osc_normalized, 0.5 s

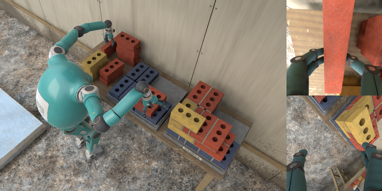R 309 -596 466, 26 -26 -93, 85 -39 35, 126, tips 0 -75 146, 12 74 147, -12 74 147. L 632 418 117, 0 0 -100, 23 -97 0, 40, tips 0 30 145, 12 -27 146, -12 -27 146. Base. Camera -288 -1142 1704, 40 44 -80, 78 -63 4

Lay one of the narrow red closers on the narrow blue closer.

[0.000, 0.000, 0.000, 0.000, 0.000, 0.000, -1.00, 0.000, 0.000, 0.000, 0.000, 0.000, 0.000, 0.000, 0.000, 0.000, -0.001, 0.000, 0.270, 0.000, 0.000, 0.000, 0.61, 0.000, 0.000, 0.000, 0.000, 0.000, 0.000, 0.000, 0.000, 0.000, 0.000, 0.000, 0.000]
